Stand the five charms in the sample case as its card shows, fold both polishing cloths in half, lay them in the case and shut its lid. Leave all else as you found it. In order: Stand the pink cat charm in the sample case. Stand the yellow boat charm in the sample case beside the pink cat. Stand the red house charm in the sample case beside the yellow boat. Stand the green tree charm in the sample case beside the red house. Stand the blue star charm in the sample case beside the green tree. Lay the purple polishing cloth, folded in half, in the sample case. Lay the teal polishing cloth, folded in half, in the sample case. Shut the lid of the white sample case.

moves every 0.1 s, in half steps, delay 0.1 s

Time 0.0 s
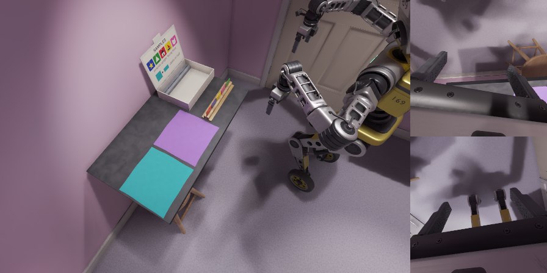C561 R622691491500600500572500569110e687652519 L577698396500600500428500431110e602647329

hold
B500500502
B501500508
B502500516
B504500524
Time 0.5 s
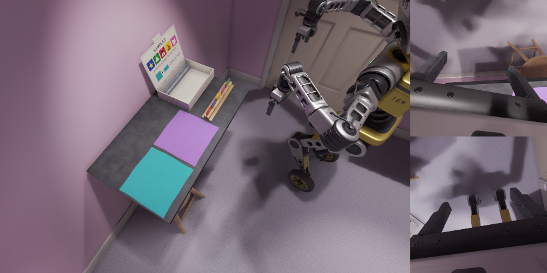C561 R620691490500600500571500571110e684652519 L577698393500600500429500429110e604647327

R499500499 B505500532
B506500539
L500500497 B506500546
B507501552
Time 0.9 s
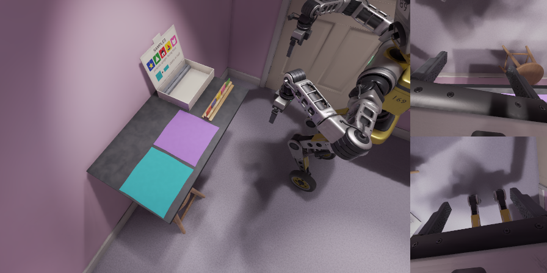C561 R609691482500600500562500579110e670652518 L579698381500600500438500421110e613647318

B508501558
R499500499 B509500563
B510500568
B511501573
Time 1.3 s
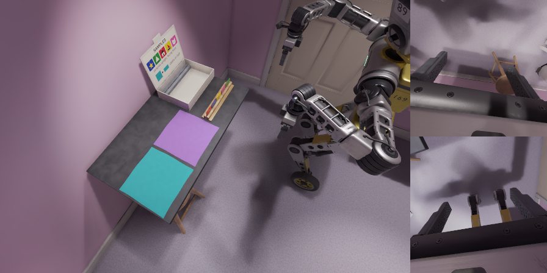C561 R595691466500600500546500589110e647651513 L584698361500600500454500411110e629647305

B511501577
B511501579
L501500499 B511501580
L501500499 B512501582
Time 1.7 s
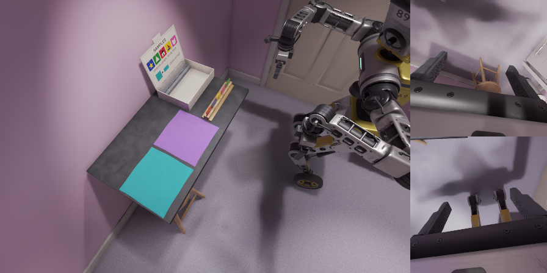C561 R581691443500600500523500597110e621651501 L595698338500600500477500403110e653647295

B512501583
B511501582
B511501580
B511501579
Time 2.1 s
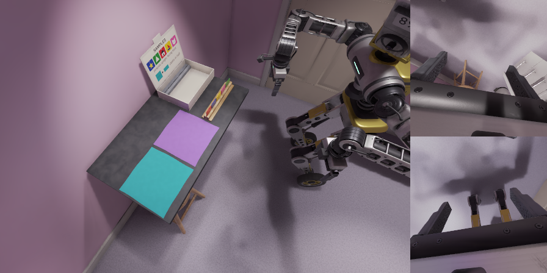C561 R574691415500600500498500600110e598651482 L613698318500600500501500400110e680646290

B511500577
B510500573
B510501568
B509501564
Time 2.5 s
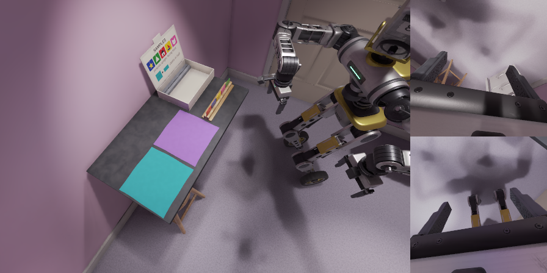C561 R573691390500600500476500597110e581651460 L633698304500600500524500403110e704646292

B509500559
B508500553
L499500501 B507500546
B505501539
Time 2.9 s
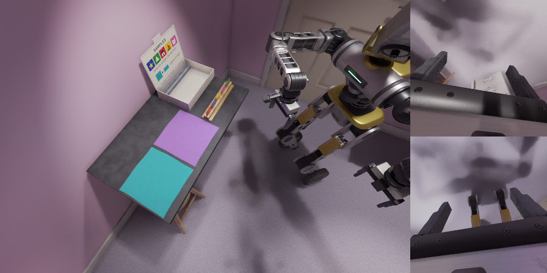C561 R575691374500600500462500592110e574651446 L648698297500600500538500408110e718646296

B504500532
B503500525
R499500501 L499500501 B502500517
R499500501 L497500500 B501500508
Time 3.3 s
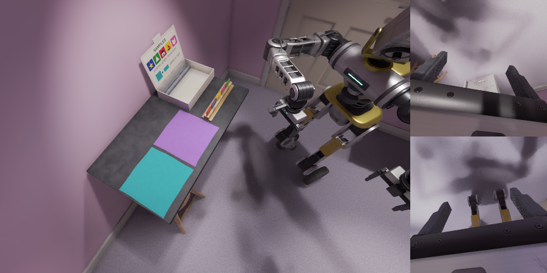C561 R578691363500600500453500588110e569651433 L657698294500600500547500412110e729647300

R500500503 B503500502
B509500500
B518500500
B528500500
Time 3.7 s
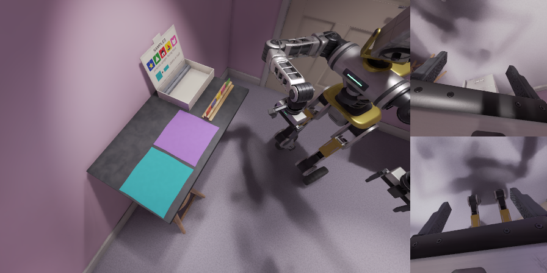C561 R576691362500600500453500588110e567652433 L656698293500600500547500412110e728647299

B538500500
B546500500
B552500500
B557500501
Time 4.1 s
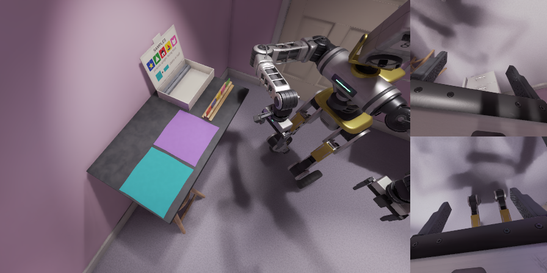C561 R558691353500600500453500588110e549652423 L637698284500600500547500412110e709647289

B562500501
B566500500
B568500500
B568500500
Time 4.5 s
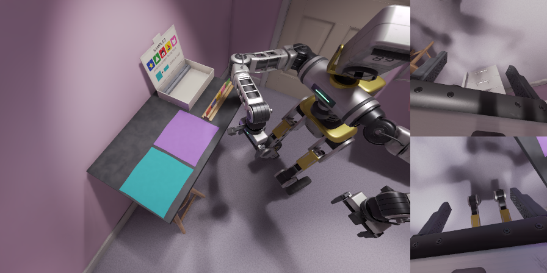C561 R536691341500600500453500588110e530652412 L616698272500600500547500412110e691647279

B567500500
B565500500
B562500501
B557500501
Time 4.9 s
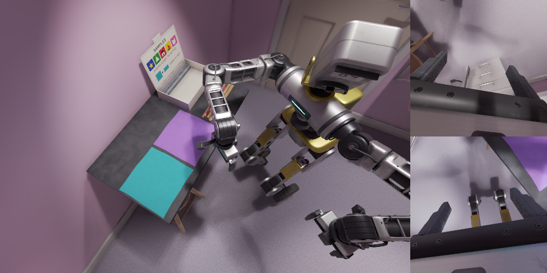C561 R507691325500600500453500588110e498652395 L587698256500600500547500412110e659647262

B550500500
B543500500
B535500500
B527500500
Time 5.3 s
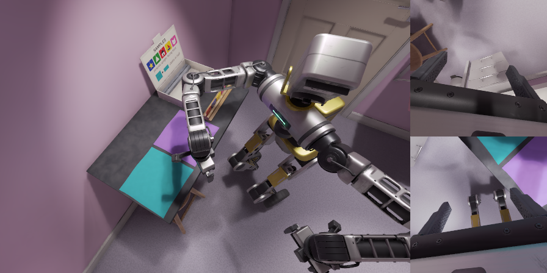C561 R490691316500600500453500588110e481652386 L570698247500600500547500412110e642647253

B517500500
B508500500
B502500496
B501500488
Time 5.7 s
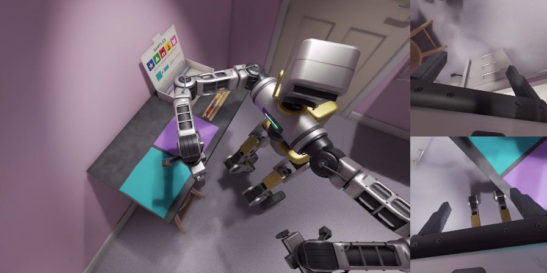C561 R486691314500600500453500588110e477652384 L565698245500600500547500412110e637647250

B502500479
L497500500 B504500469
R499500501 B506500459
L499500501 B508500451
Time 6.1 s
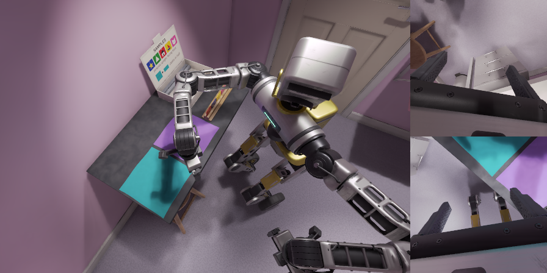C561 R480691322500600500461500592110e477652393 L553698246500600500539500408110e625648245

B509500444
B509499437
R499500501 B510499431
L499500501 B510499426
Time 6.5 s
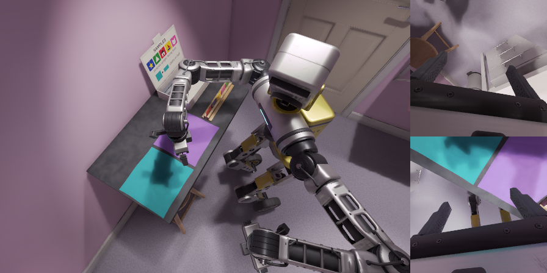C561 R471691338500600500476500597110e479652406 L531698252500600500524500403110e605648239

L497500500 B511500423
B511499421
B511499421
B511499421
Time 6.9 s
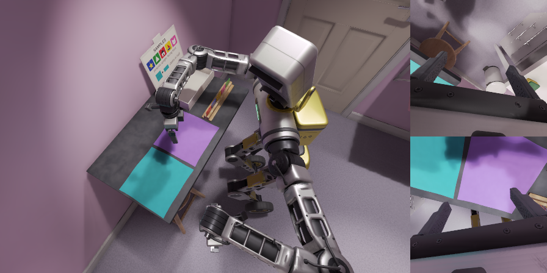C561 R462691367500600500503500600110e489652432 L497698268501600500497500400110e561648236

B511499422
B510499425
B510500429
B509500434
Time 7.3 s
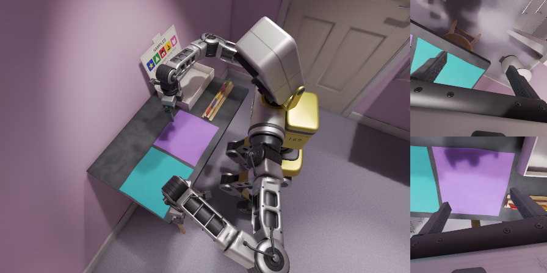C561 R461691390500600500523500597110e499652447 L475698286501600500477500403110e535648241

B508500440
B507499448
L501500499 B507499456
L501500499 B505500464
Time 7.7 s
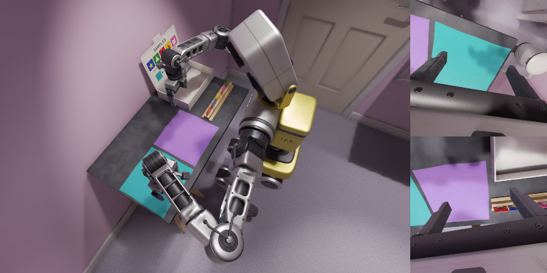C561 R464691412500600500541500591110e514652461 L458698306500600500459500409110e505648253

R500500497 B504500473
B502500483
R499500499 L500500497
hold
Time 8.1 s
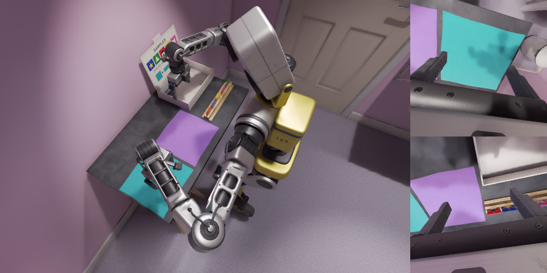C561 R466691417500600500546500589110e519652464 L453698313500600500454500411110e498647256

hold
R500500500
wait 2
R500500500
L500502503501502499500
L501504504503506500500
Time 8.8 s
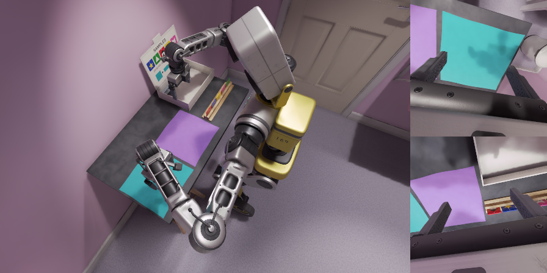C561 R466691417500600500546500589110e518652464 L454698312500600500454500411110e499647256

L501508507504508499500e497516497
L501510513506512497500e492526497
L500514517509518497500e490528499
L501516521511522497500e490526501
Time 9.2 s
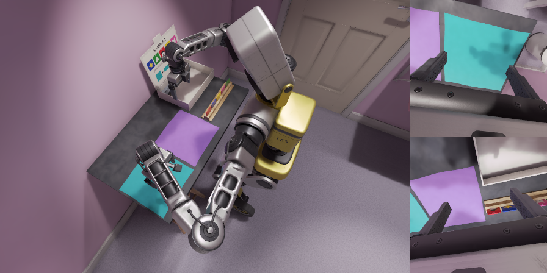C561 R466691417500600500546500589110e518651464 L454700315502600504447504416110e497652256

L501516527511526497500e486528503
L503516534511530497500e479534504
L503514540513534499500e474534508
L503514545514540500500e470530513
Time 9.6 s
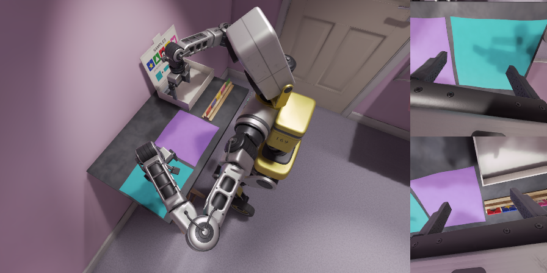C561 R466691417500600500546500589110e518651464 L454703321506599512430513429110e493659257

L503514548511544500500e467528518
L503510551510546501500e463526522
Re501498499 L503506554510548504500e460518525
Re501500499 L504504552507550507500e460508528
